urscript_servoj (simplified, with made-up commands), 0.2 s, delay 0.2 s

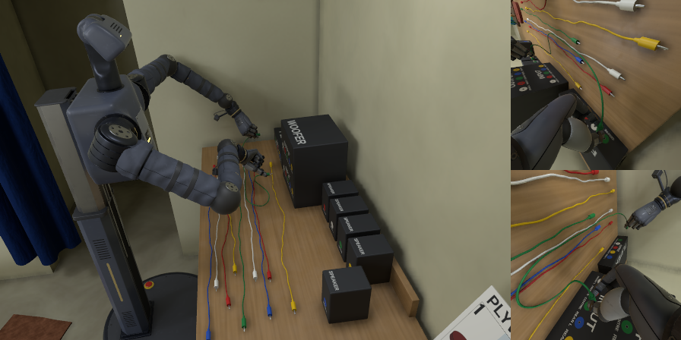R joints 55 11 -87 98 15 -63 -8, 510 104 105, 69 -20 -69, 8 98 -19, 1, tips 14 36 124, 16 58 126, 6 45 64, -10 43 57, -22 42 51. L joints 94 74 -135 81 -22 22 17, 540 507 79, 72 26 -64, 4 91 40, 1, tips 14 -35 124, 16 -58 127, 6 -44 65, -10 -42 58, -22 -41 52. Torso joints 724. Base. Camera 335 -1157 915, 10 84 -53, 98 -16 -7
right: servoj([0.9667, 0.1900, -1.5247, 1.7145, 0.2665, -1.0917, -0.1465])
right: rq_move(254)
right: set_thumb([0.014, 0.036, 0.124])
right: set_index([0.016, 0.058, 0.126])
right: set_middle([0.006, 0.045, 0.064])
right: set_ring([-0.010, 0.043, 0.057])
right: set_little([-0.022, 0.042, 0.051])
left: servoj([1.6325, 1.2911, -2.3560, 1.4052, -0.3916, 0.3871, 0.2893])
left: rq_move(252)
left: set_thumb([0.014, -0.035, 0.124])
left: set_index([0.016, -0.058, 0.127])
left: set_middle([0.006, -0.044, 0.065])
left: set_ring([-0.010, -0.042, 0.058])
left: set_little([-0.022, -0.041, 0.052])
set_torso([0.724])
set_base([0.000, 0.000, 0.0000])

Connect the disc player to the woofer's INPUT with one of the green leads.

right: servoj([0.9858, 0.1855, -1.5304, 1.6850, 0.3101, -1.0424, -0.1907])
right: rq_move(255)
right: set_thumb([0.016, 0.045, 0.122])
right: set_index([0.017, 0.049, 0.124])
right: set_middle([0.006, 0.045, 0.063])
right: set_ring([-0.010, 0.043, 0.056])
right: set_little([-0.022, 0.042, 0.052])
left: servoj([1.6008, 1.2680, -2.3214, 1.3620, -0.3982, 0.4286, 0.2715])
left: rq_move(255)
left: set_thumb([0.015, -0.043, 0.122])
left: set_index([0.017, -0.049, 0.123])
left: set_little([-0.021, -0.041, 0.053])
set_base([0.000, 0.000, -0.0003])
